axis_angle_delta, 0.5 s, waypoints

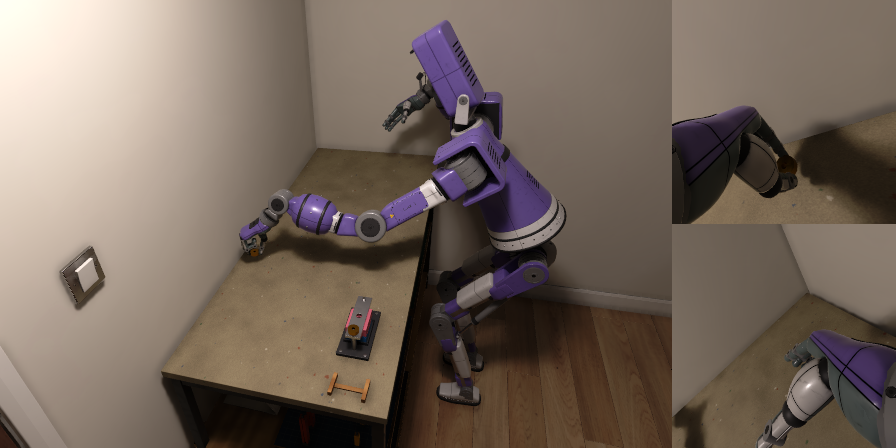R 393 -296 267, 30 81 -51, 73 -54 -42, 96, tips 15 -12 123, 21 106 124, 4 106 125, -13 107 122. L 714 363 47, 4 2 -100, -92 -40 -4, 10, tips 14 -29 124, 15 -64 126, 6 -44 67, -10 -41 59. Base. Camera 12 1435 975, 29 -78 -56, -95 -32 -5

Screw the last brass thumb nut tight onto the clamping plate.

right position: 0.0 0.0 0.0
left position: -9.9 3.6 3.7; rotation: 0.39 -0.90 0.18 23.1; gripper: 0.0; thumb: 0.4 -3.4 -1.5; index: 0.6 3.3 -1.5; middle: 0.0 -0.1 -0.4; ring: 0.0 -0.2 -0.3
base: 0.0 0.0 0.0
